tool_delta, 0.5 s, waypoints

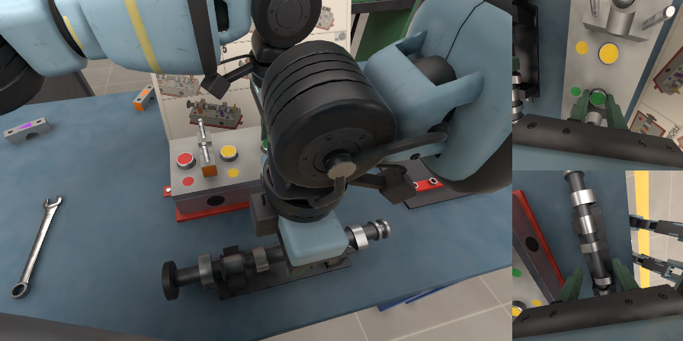R 40 309 125, 0 100 0, 24 0 -97, 54. L 24 298 302, -1 100 0, -23 0 97, 29. Base. Head 8 51. Camera 1232, 0 78 63, 100 0 0

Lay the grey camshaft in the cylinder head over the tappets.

R500500534 L500500502500500500471 B500500500
